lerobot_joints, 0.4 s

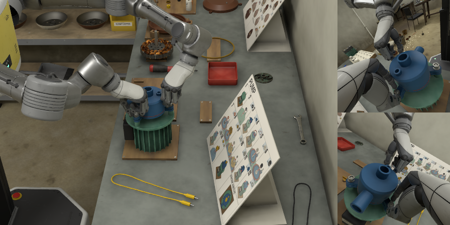R joints 86 61 -103 136 33 -66 114, 557 -112 171, 0 12 -99, 100 3 0, 7, tips 16 34 134, 17 67 136, 7 47 80, -11 44 71. L joints 87 19 -74 52 126 -83 -74, 666 -50 171, -10 7 -99, 53 85 0, 7, tips 16 -34 134, 18 -66 135, 7 -47 75, -11 -44 67. Torso joints 723. Base. Camera 798 -1569 1246, -7 80 -59, 100 6 -4
{"right_j1.pos": 85.8, "right_j2.pos": 60.7, "right_j3.pos": -103.1, "right_j4.pos": 136.1, "right_j5.pos": 32.7, "right_j6.pos": -66.0, "right_j7.pos": 113.6, "right_grip.pos": 6, "right_thumb_x.pos": 15.9, "right_thumb_y.pos": 34.4, "right_thumb_z.pos": 134.1, "right_index_x.pos": 16.6, "right_index_y.pos": 67.0, "right_index_z.pos": 135.6, "right_middle_x.pos": 7.2, "right_middle_y.pos": 47.4, "right_middle_z.pos": 79.9, "right_ring_x.pos": -10.5, "right_ring_y.pos": 43.7, "right_ring_z.pos": 71.1, "left_j1.pos": 87.5, "left_j2.pos": 18.7, "left_j3.pos": -74.1, "left_j4.pos": 51.6, "left_j5.pos": 126.3, "left_j6.pos": -83.0, "left_j7.pos": -73.7, "left_grip.pos": 6, "left_thumb_x.pos": 15.8, "left_thumb_y.pos": -33.8, "left_thumb_z.pos": 133.7, "left_index_x.pos": 17.7, "left_index_y.pos": -66.3, "left_index_z.pos": 134.8, "left_middle_x.pos": 7.1, "left_middle_y.pos": -47.2, "left_middle_z.pos": 75.1, "left_ring_x.pos": -10.7, "left_ring_y.pos": -43.7, "left_ring_z.pos": 66.9, "t1.pos": 723.2, "forward.pos": 0.0, "left.pos": 0.0, "turn_left.pos": 0.0}

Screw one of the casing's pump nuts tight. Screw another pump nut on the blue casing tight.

{"right_j1.pos": 85.0, "right_j2.pos": 61.3, "right_j3.pos": -102.8, "right_j4.pos": 136.2, "right_j5.pos": 31.8, "right_j6.pos": -65.2, "right_j7.pos": 113.9, "right_grip.pos": 7, "right_thumb_x.pos": 15.8, "right_thumb_y.pos": 34.2, "right_thumb_z.pos": 133.7, "right_index_x.pos": 16.6, "right_index_y.pos": 66.8, "right_index_z.pos": 135.6, "right_middle_x.pos": 6.4, "right_middle_y.pos": 47.0, "right_middle_z.pos": 80.5, "right_ring_x.pos": -10.6, "right_ring_y.pos": 43.9, "right_ring_z.pos": 71.2, "left_j1.pos": 87.3, "left_j2.pos": 19.4, "left_j3.pos": -74.2, "left_j4.pos": 52.7, "left_j5.pos": 126.5, "left_j6.pos": -81.8, "left_j7.pos": -71.9, "left_grip.pos": 9, "left_thumb_x.pos": 15.4, "left_thumb_y.pos": -32.4, "left_thumb_z.pos": 134.7, "left_index_x.pos": 16.6, "left_index_y.pos": -68.4, "left_index_z.pos": 135.8, "left_middle_x.pos": 7.1, "left_middle_y.pos": -47.2, "left_middle_z.pos": 77.7, "left_ring_x.pos": -10.7, "left_ring_y.pos": -43.7, "left_ring_z.pos": 70.7, "t1.pos": 723.1, "forward.pos": -0.1, "left.pos": 0.0, "turn_left.pos": 0.0}
